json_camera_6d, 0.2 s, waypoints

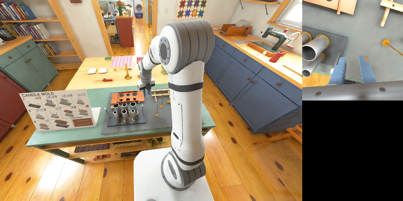R -33 -50 748, 0 65 76, 90 -33 29, 24. Base. Head -7 49. Camera 739, 0 -66 -75
{"arm": {"position": [-0.033, -0.050, 0.748], "rotation": [-0.437, -0.683, 0.585, 0.900, -0.329, 0.287], "gripper": 0.024}, "base": [0.000, 0.000, 0.000], "head": [-0.122, 0.855]}

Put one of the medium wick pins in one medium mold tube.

{"arm": {"position": [0.024, -0.062, 0.758], "rotation": [-0.413, -0.691, 0.593, 0.911, -0.311, 0.272], "gripper": 0.024}, "base": [0.000, 0.000, 0.001], "head": [-0.120, 0.855]}
